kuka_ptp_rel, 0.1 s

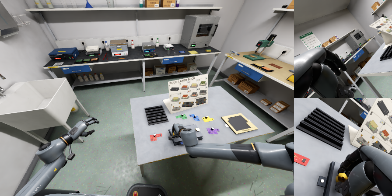R joints 40 65 -94 113 -2 -51 105, 468 -184 58, 0 2 -100, 100 -1 0, 17, tips 17 29 123, 25 62 124, 6 63 124, -14 43 56. L joints -35 42 2 102 -33 29 65, 437 361 172, 59 -27 -77, -69 32 -64, 46, tips 17 -15 123, 26 -78 125, 6 -78 125, -13 -40 67. Torso joints 843. Base. Head 3 45. Camera 130 4 751, 71 3 -70, 5 -100 0

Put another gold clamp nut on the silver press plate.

R: PTP_REL {A1 -1.76, A2 -3.80, A3 2.86, A4 -0.87, A5 2.91, A6 -9.23, A7 6.13}
R: GRIP(2.5)
L: PTP_REL {A1 -0.10, A2 -0.03, A3 0.03, A4 0.14, A5 -0.04, A6 -0.05, A7 -0.01}
L: GRIP(46.5)
